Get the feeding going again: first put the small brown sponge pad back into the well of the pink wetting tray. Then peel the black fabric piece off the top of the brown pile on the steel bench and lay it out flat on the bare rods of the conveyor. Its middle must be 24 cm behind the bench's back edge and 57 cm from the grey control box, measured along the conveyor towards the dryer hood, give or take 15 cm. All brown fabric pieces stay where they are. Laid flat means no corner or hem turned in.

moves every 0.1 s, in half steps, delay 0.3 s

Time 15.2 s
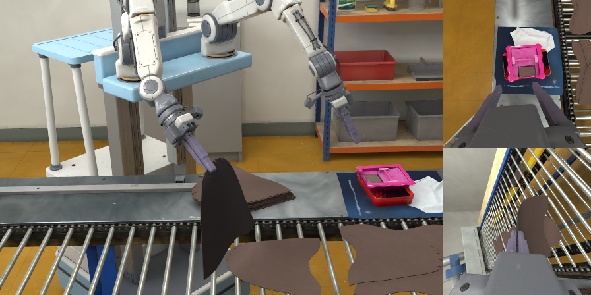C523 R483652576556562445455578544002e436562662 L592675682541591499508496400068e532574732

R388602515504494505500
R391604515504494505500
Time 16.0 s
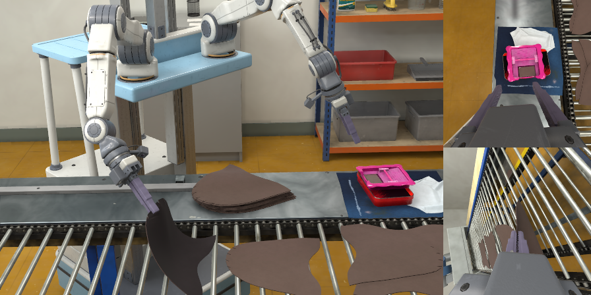C523 R448682579556567451450574544002e415580651 L592675682541591499508496400068e532574732

R391586515504496505500
R396574513504494505500
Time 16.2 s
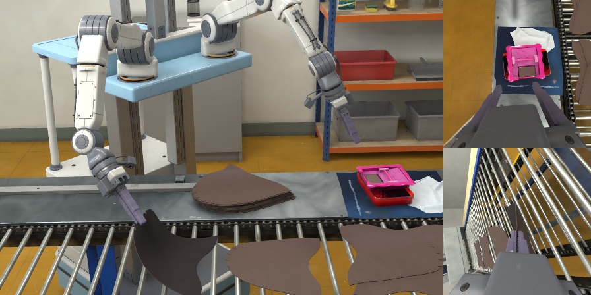C523 R439690581556568453448573544002e409587650 L592675682541591499508496400068e532574732

R415556510
R437538508
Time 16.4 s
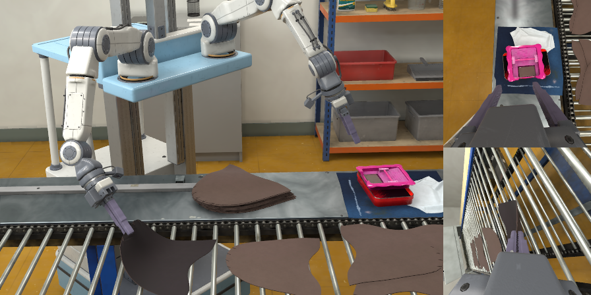C523 R430698582556569454447573544002e403594649 L592675682541591499508496400068e532574732

R461522506501498502500
R477514503
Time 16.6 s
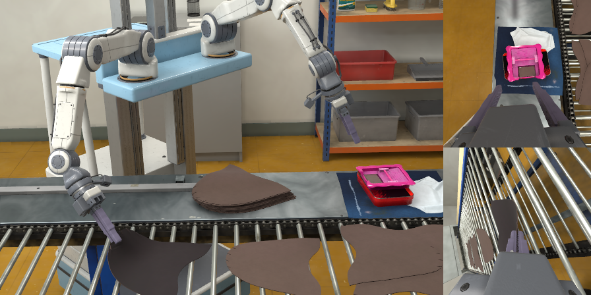C523 R422704583556570455446572544002e398599650 L592675682541591499508496400068e532574732

R488506502
R494504502
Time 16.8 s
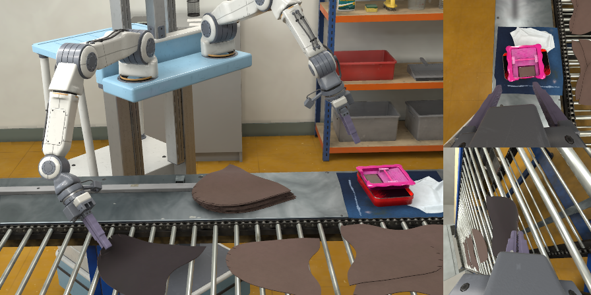C523 R417706583556570456445571544002e395602650 L592675682541591499508496400068e532574732

hold
hold
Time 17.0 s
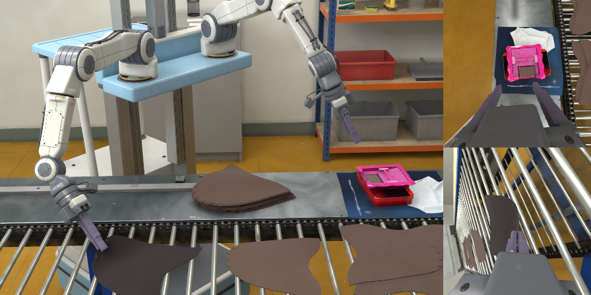C523 R416708584556570456445571543002e395603651 L592675682541591499508496400068e532574732

hold
R500500500500500500516
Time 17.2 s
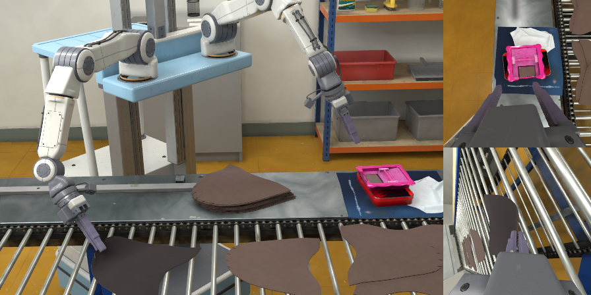C523 R415708584556570456445571543002e395603651 L592675682541591499508496400068e532574732

hold
hold
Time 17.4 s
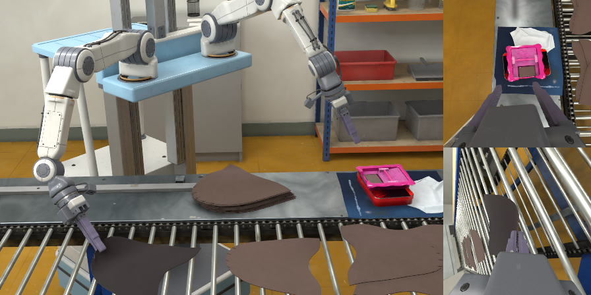C523 R415708584556570456445571543003e394603651 L592675682541591499508496400068e532574732

hold
R498498501
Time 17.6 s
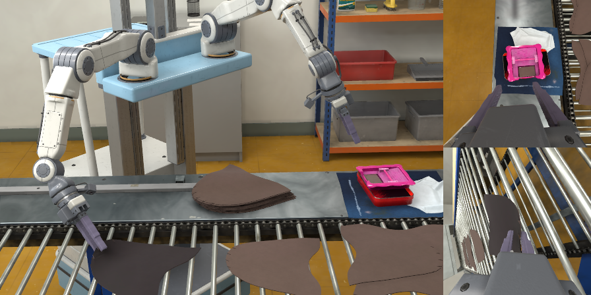C523 R415708584556570456445571543018e394603651 L592675682541591499508496400068e532574732

R491494508
R480488517500500500503
R463472533
R450452546500500500510
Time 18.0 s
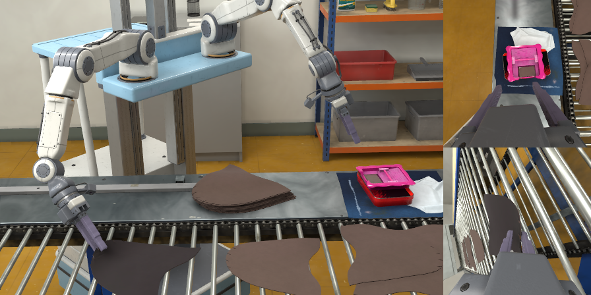C523 R415708584556570456445571543018e394602651 L592675682541591499508496400068e532574732

R446426554
R452408558500500500508
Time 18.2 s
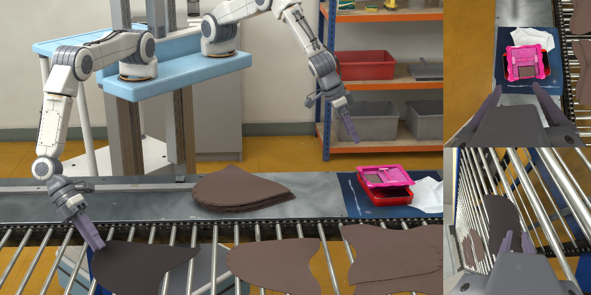C523 R413706586556570456445571543021e393601652 L592675682541591499508496400068e532574732

R457396558
R460390559500500500508
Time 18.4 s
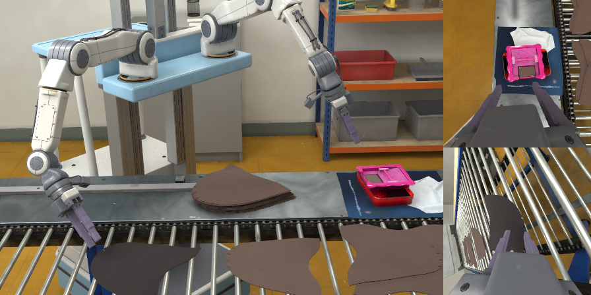C523 R408701590556570456445571543029e389595654 L592675682541591499508496400068e532574732

R463390556
R465398552500500500503
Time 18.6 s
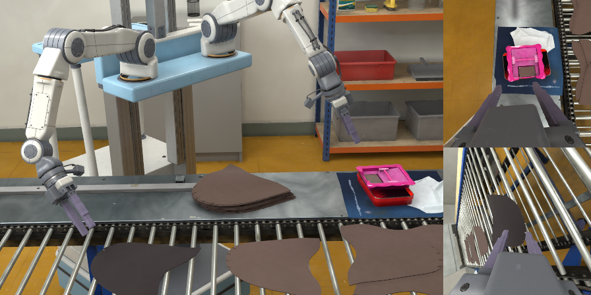C523 R404691596556570456445571543045e387587657 L592675682541591499508496400068e532574732

R472418541
R480442529
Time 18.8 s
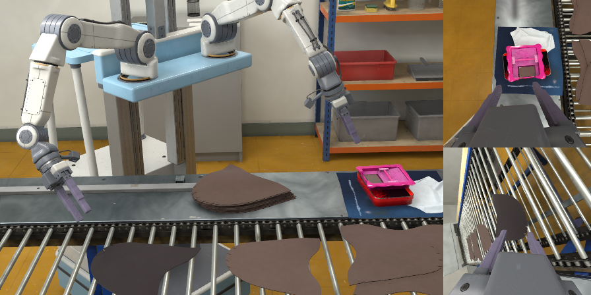C523 R401683600556570456445571543048e386578662 L592675682541591499508496400068e532574732

R490466519502498499500
R495482509
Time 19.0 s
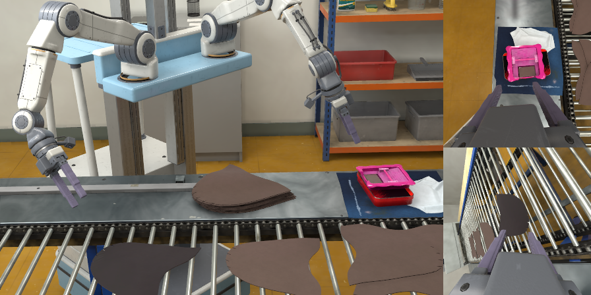C523 R399677603555570456445571543048e385572666 L592675682541591499508496400068e532574732

R497490505
hold
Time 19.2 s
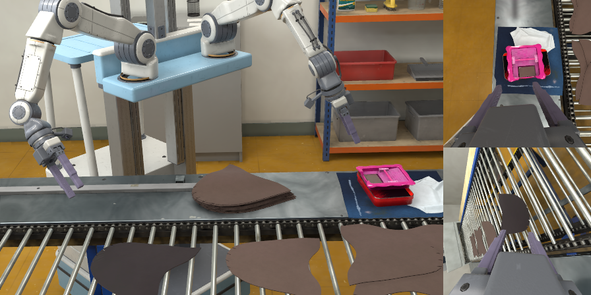C523 R398674604556570456445571543048e385569668 L592675682541591499508496400068e532574732

hold
hold
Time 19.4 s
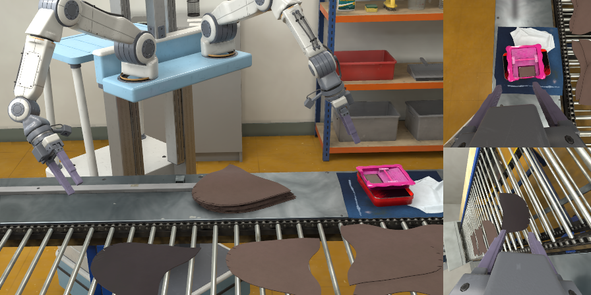C523 R397673605556570456445571543048e385568668 L592675682541591499508496400068e532574732

hold
hold
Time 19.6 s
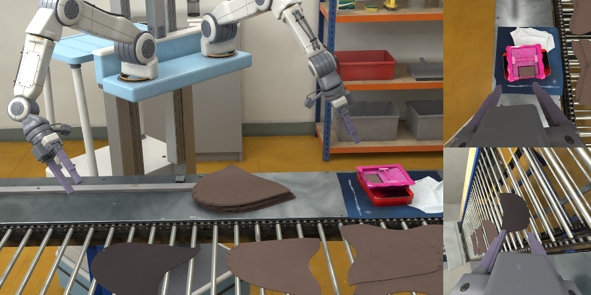C523 R397673605556570456445571543048e385568668 L592675682541591499508496400068e532574732

hold
hold
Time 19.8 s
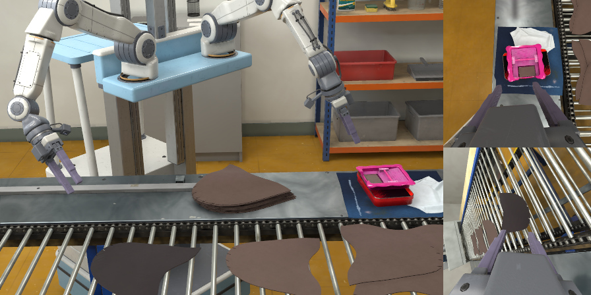C523 R397673605556570456445571543048e385568668 L592675682541591499508496400068e532574732

hold
hold
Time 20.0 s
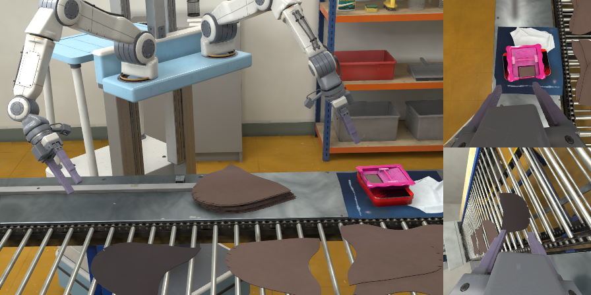C523 R397673605556570456445571543048e385568668 L592675682541591499508496400068e532574732

hold
hold
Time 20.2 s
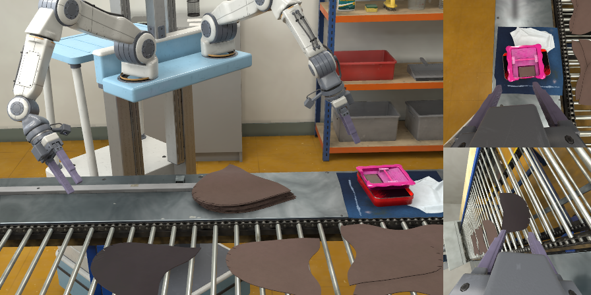C523 R397673605556570456445571543048e385568668 L592675682541591499508496400068e532574732

done
